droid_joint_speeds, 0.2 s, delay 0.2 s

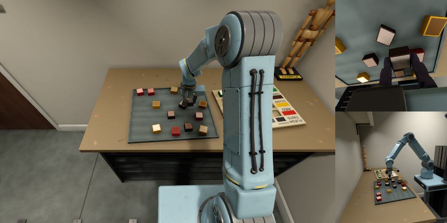R joints -4 35 7 106 -18 45 4, 550 82 85, 1 0 -100, -1 -100 0, 35. Torso joints 480. Base. Camera 16 183 662, 63 -1 -78, -2 -100 0

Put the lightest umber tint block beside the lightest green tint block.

[0.47, 0.07, 0.04, -0.17, -0.04, 0.12, -0.60, 0.99, 0.000, 0.000, 0.000, 0.00]
